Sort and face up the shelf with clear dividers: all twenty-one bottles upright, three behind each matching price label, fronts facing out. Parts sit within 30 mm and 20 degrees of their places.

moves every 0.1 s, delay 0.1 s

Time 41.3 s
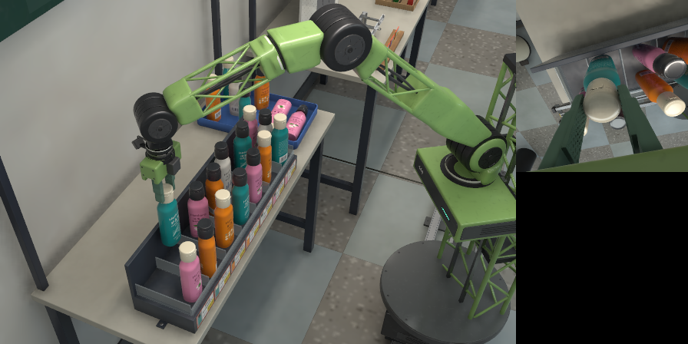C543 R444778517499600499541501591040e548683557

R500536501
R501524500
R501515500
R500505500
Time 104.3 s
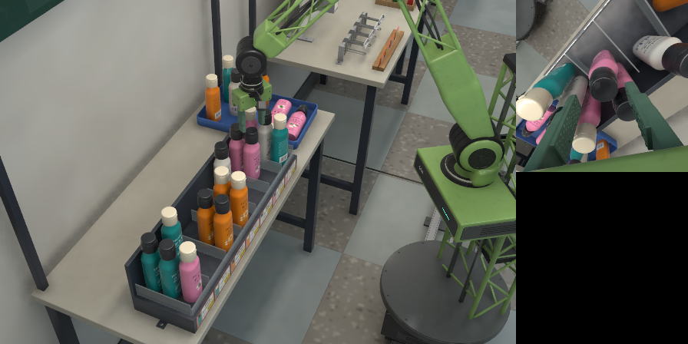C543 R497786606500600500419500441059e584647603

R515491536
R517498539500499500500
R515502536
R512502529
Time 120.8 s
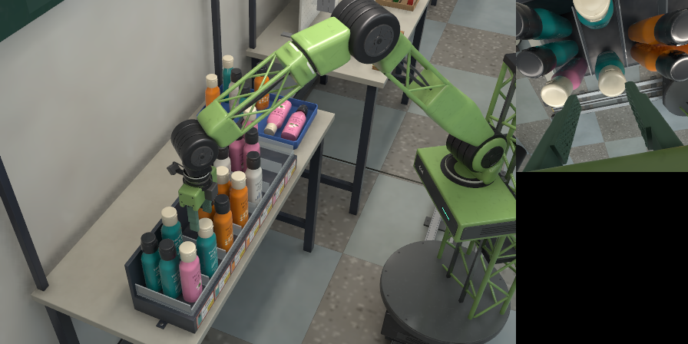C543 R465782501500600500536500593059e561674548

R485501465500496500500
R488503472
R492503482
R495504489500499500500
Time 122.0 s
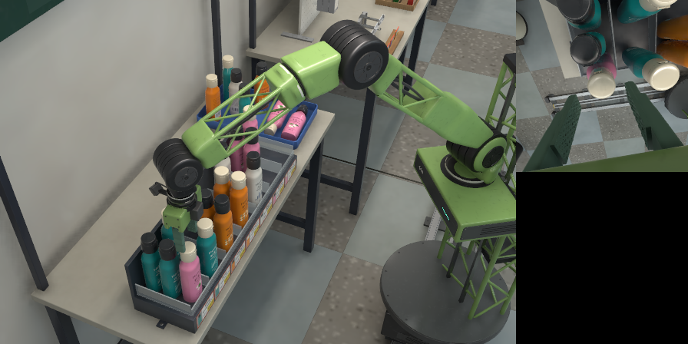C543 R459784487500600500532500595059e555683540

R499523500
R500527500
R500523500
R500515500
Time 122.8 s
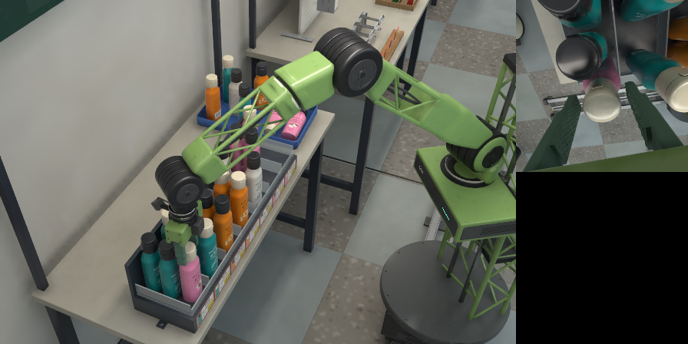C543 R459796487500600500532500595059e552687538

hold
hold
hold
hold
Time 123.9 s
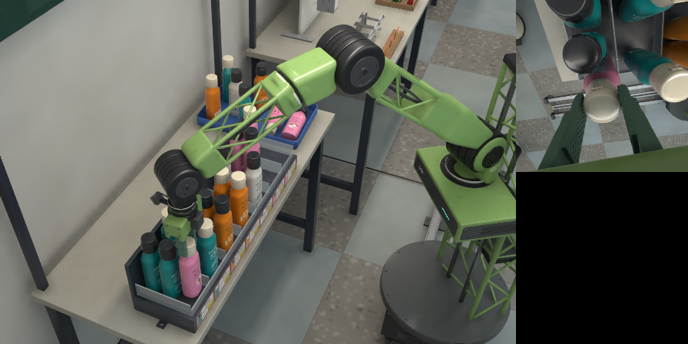C543 R459789487500600500532499595040e554685539

R501443503
R501443506499501500500
R502443508
R504443511
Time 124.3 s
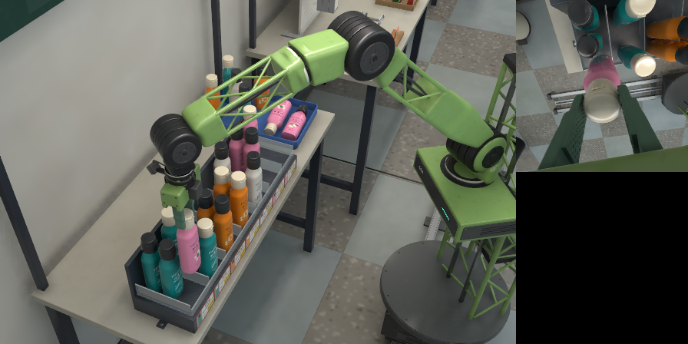C543 R460765489500600500533500595040e559678543

R505446514
R508453521500501501500
R510463528
R513477537500501500500
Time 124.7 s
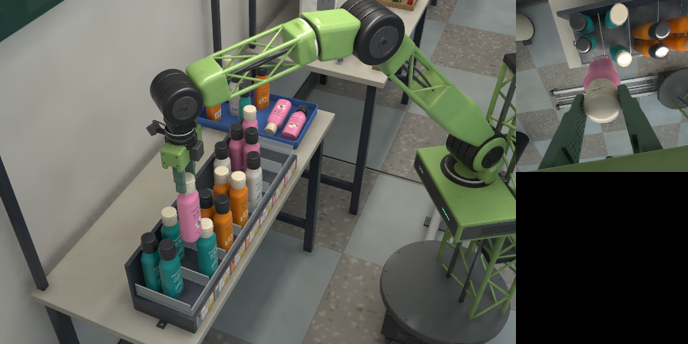C543 R462743495500600500533500594040e565671549

R515491545
R517498550
R519498553500501500500
R520499553
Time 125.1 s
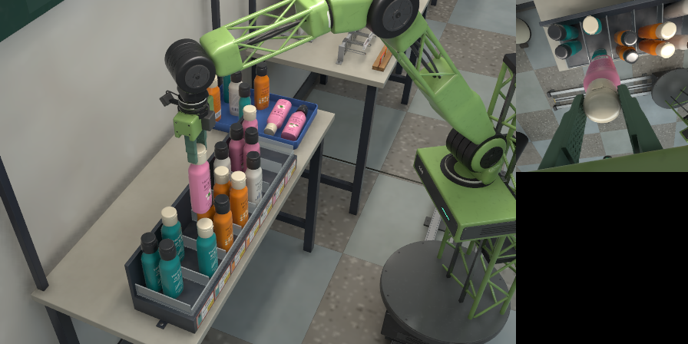C543 R468737514500600499534501594040e573660560

R519499553501501500500
R519498554
R519498554
R519498554500501500500
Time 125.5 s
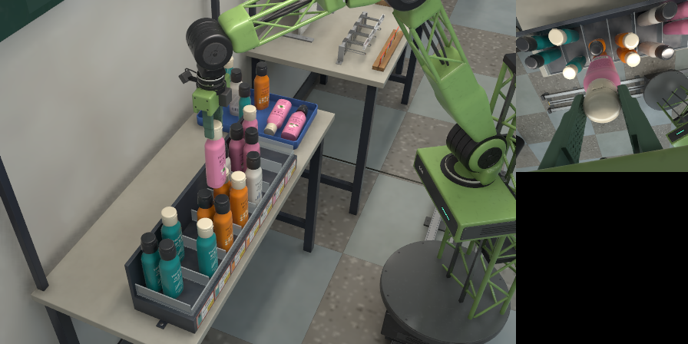C543 R477737540499600500535500594040e586648577

R519499553
R519499553500501499500
R519498554
R519498554500501500500
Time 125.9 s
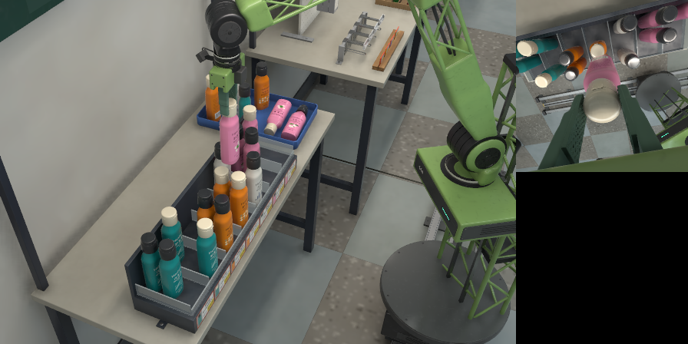C543 R484737560500600500537500593040e593643585

R519498554
R519498553
R518499553501501500500
R520499553
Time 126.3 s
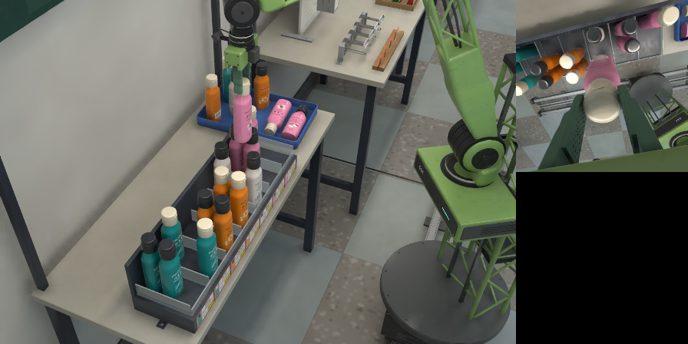C543 R493737587500600499538501593040e604638598

R519500553500501500500
R518506553
R518514551500501499500
R516524545
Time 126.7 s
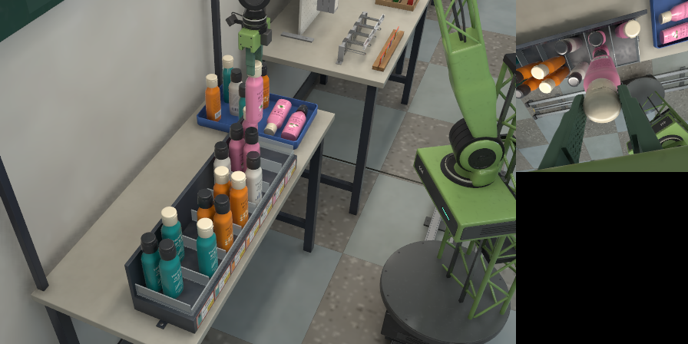C543 R500738607499600499539501592040e609636604

R513534538
R510544528501501500500
R507551519
R504554510
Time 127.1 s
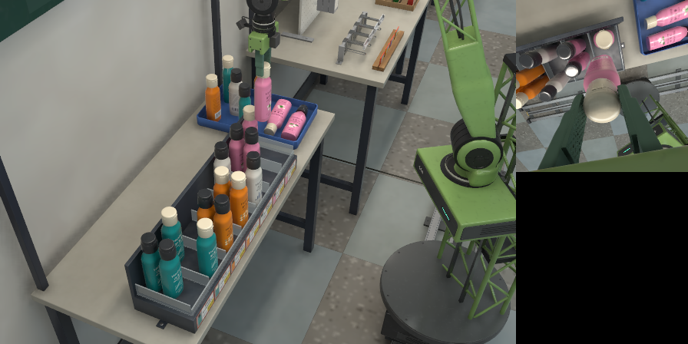C543 R506756625499600500540500592040e606637611

R501555504
R501555501
R500554500
R500547500
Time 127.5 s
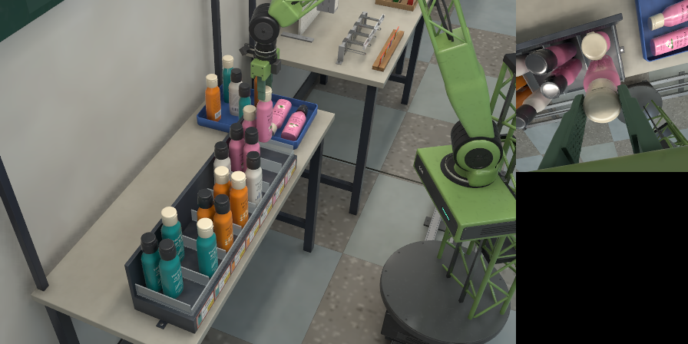C543 R507777627500600500540500592040e596641613

R501538499
R501525500
R500515500
R500506500
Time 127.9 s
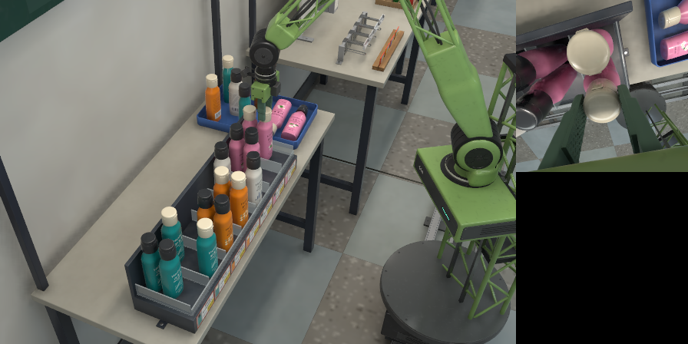C543 R507795627500600500540500592040e585647615

hold
hold
R501500500500501500519
hold
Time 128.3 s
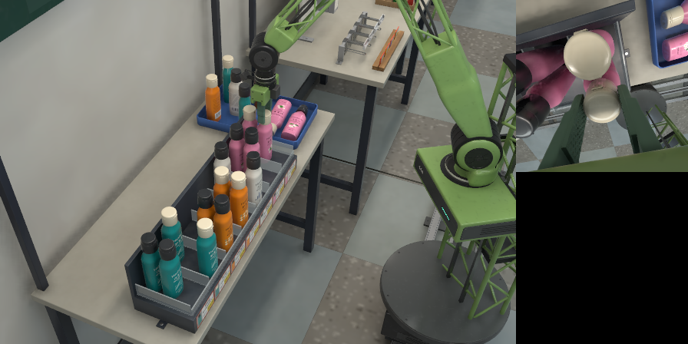C543 R507796627500600500540500592040e584648615

hold
hold
hold
hold
R500493500
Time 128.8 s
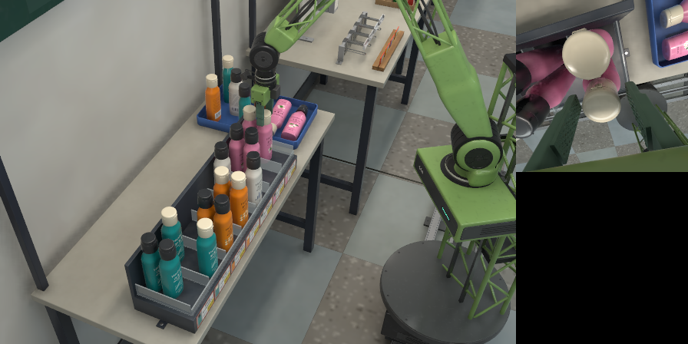C543 R507796627500600500541500591059e584648615

R499485500
R497475500
R492470501
R480475502
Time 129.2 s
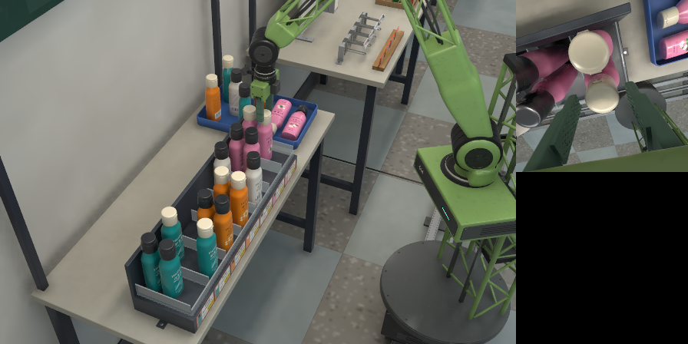C543 R506790627500600500541500591059e588646614

R467485503
R456496504
R452501504
R452511504
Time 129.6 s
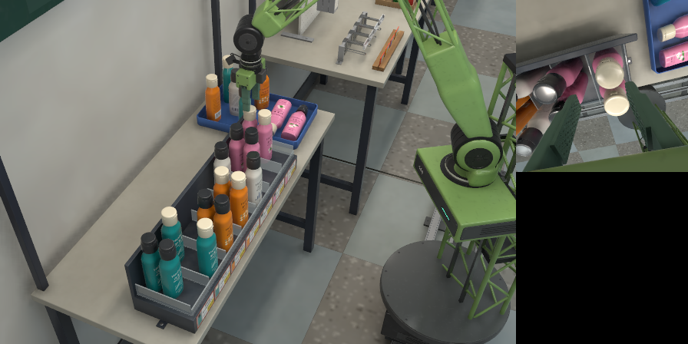C543 R493783628500600500541500591059e583648615

R457520504
R470526503
R483526501
R493520500
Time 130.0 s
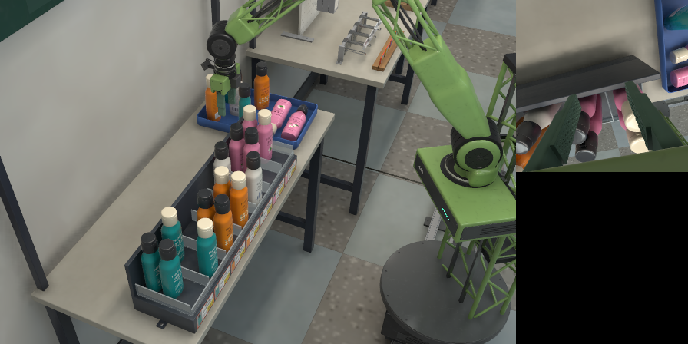C543 R476790629501600500541500591059e568658616

R497513500
R499507500
R500502500
hold
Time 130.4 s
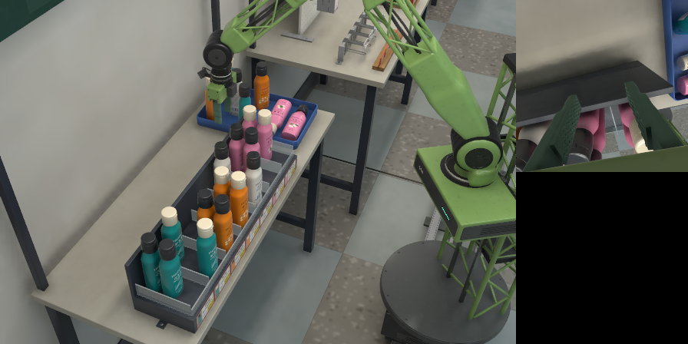C543 R474797629500600500541500591059e564662617

hold
B500500499
B497495490
B491486474
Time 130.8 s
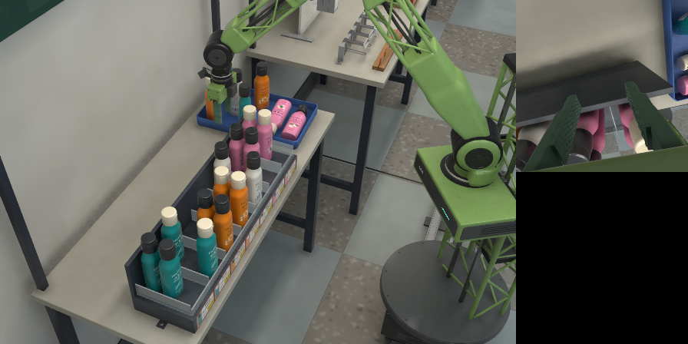C543 R474797632500600501542500591059e564662619

B484476457
B479468444
B479464436
B481462435
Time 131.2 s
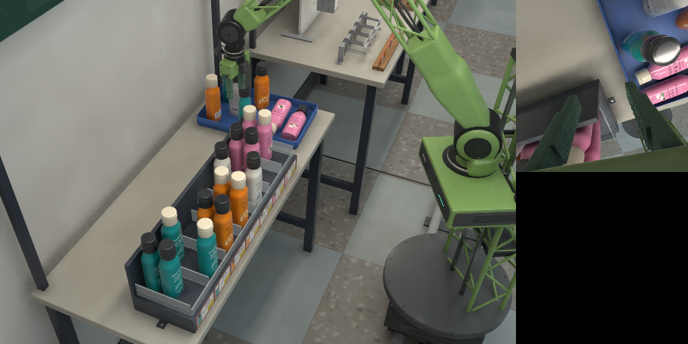C543 R487796678500600500555500583059e574662651

B484465441
B488471452
R500500499500500500500 B493480467
B497491485
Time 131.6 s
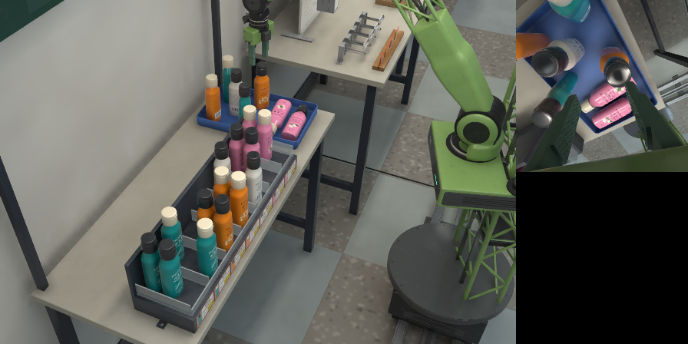C543 R503796718500600500566500575059e583662676

hold
R499499498
hold
hold
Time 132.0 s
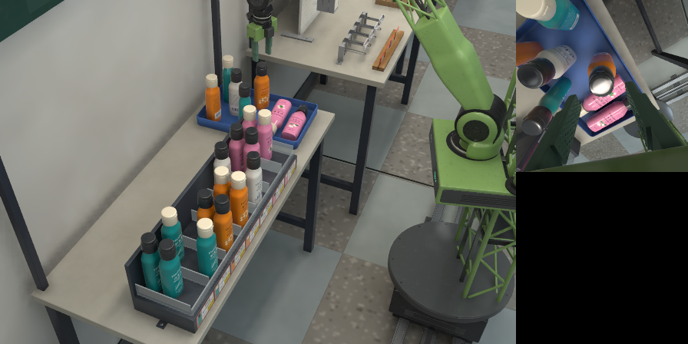C543 R504797721500600500567500574059e586662681

hold
R500507500
R500516499
R499526500
R500530500
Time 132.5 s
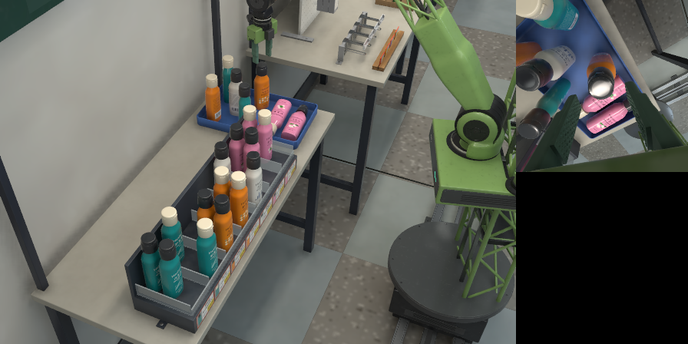C543 R504800721500600500567500574059e584663682

R500525500
R500515499
R500506500
R500503500
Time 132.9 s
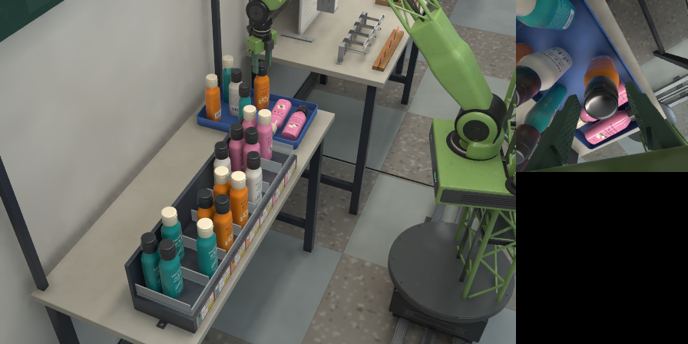C543 R504810721500600500567500574059e580667684

hold
R500499500500500500472
R500500500
hold
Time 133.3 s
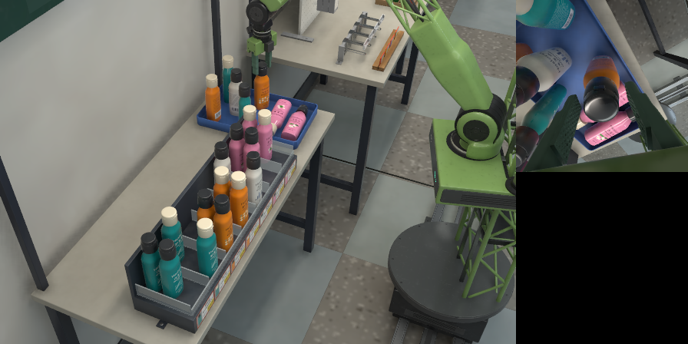C543 R504810721500600500567500574058e579667684

hold
hold
hold
hold
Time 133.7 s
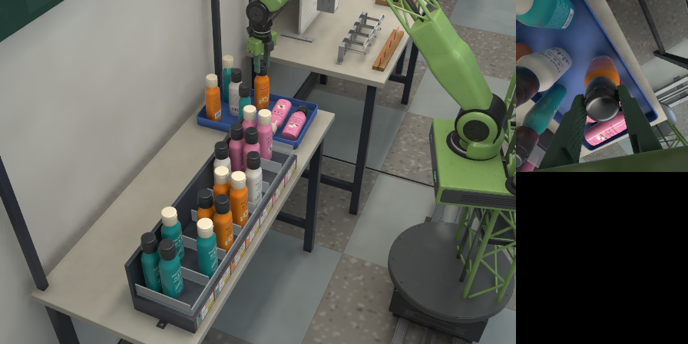C543 R504810721500600500567500574039e579667684

hold
R500492500
R500482500
R500466499
R499454498
R498446495500499500500
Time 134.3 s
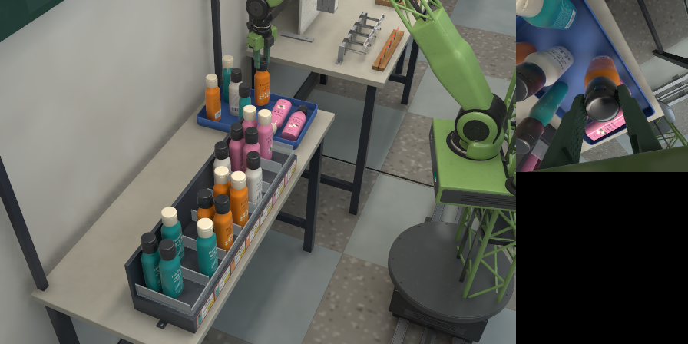C543 R504803721500600500567500574039e583664682

R496444493
R494445489500498500500
R493445486500498501500
R491448481500498501500
